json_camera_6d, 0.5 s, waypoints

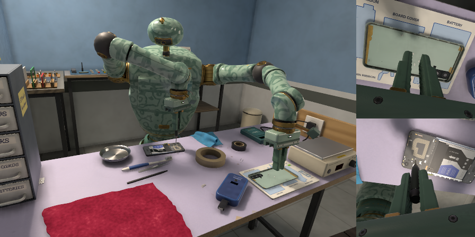R -6 32 872, -5 94 33, -66 22 -72, 11. L 326 153 698, -2 97 23, -88 9 -46, 12. Base. Camera 419, 5 -94 -34
{"right": {"position": [-0.006, 0.032, 0.872], "rotation": [0.753, 0.256, -0.606, -0.655, 0.216, -0.724], "gripper": 0.011}, "left": {"position": [0.326, 0.153, 0.698], "rotation": [0.473, 0.211, -0.856, -0.881, 0.091, -0.464], "gripper": 0.012}, "base": [0.000, 0.000, 0.000]}

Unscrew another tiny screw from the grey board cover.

{"right": {"position": [-0.006, 0.027, 0.871], "rotation": [0.730, 0.268, -0.629, -0.681, 0.207, -0.703], "gripper": 0.000}, "left": {"position": [0.326, 0.154, 0.698], "rotation": [0.473, 0.210, -0.856, -0.881, 0.092, -0.464], "gripper": 0.012}, "base": [0.000, 0.000, 0.000]}
